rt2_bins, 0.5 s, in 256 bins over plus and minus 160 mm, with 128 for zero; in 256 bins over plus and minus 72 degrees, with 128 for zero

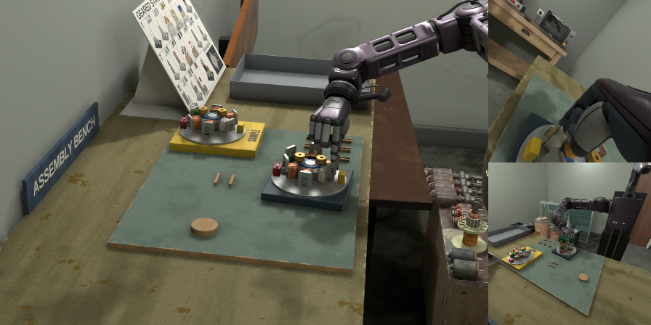R 375 -253 94, 0 38 -92, 19 91 38, 0, tips 18 37 68, 15 37 104, 5 37 63, -9 33 55, -19 32 50. Base. Camera 245 1136 734, 19 -88 -43, -97 -22 3

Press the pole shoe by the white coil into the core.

0 127 127 115 128 128 128 255 128 128 128 128 131 129 128 128 128 128 128 128 128 128 128 128 128 128
